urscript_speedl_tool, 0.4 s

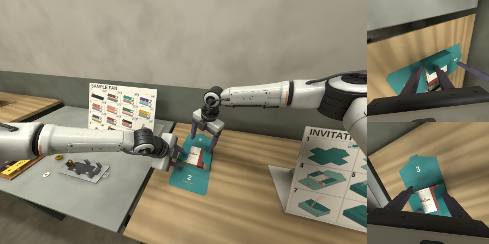R 89 441 423, -8 99 8, 70 11 -71, 100. L -4 470 351, 44 82 37, 26 -51 82, 50. Base. Camera 501, 0 59 81, 100 0 0

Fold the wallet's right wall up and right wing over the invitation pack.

speedl(in_tool([-0.032, -0.029, 0.017, -0.12, -0.03, -0.67]), a=5) # right
rq_move(56) # right
speedl(in_tool([0.000, 0.000, 0.000, 0.00, 0.00, 0.00]), a=5) # left
rq_move(155) # left
set_base([0.000, 0.000, 0.000])
